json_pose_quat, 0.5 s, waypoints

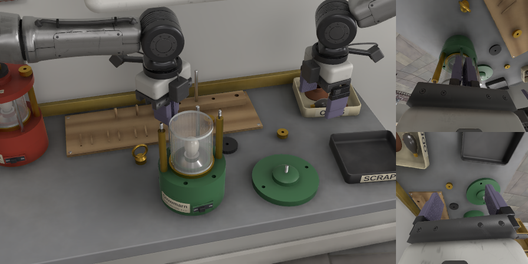R 240 -289 130, 0 1 -100, -98 -18 0, 87. L 217 39 162, 0 -1 -100, 60 -80 1, 7. Base. Camera -558 140 786, 74 -16 -65, -21 -98 0
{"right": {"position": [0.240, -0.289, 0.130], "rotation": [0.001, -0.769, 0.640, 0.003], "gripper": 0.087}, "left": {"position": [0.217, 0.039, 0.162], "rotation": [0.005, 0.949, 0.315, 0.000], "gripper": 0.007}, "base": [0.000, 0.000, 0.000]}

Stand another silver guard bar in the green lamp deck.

{"left": {"position": [0.217, 0.039, 0.157], "gripper": 0.022}}
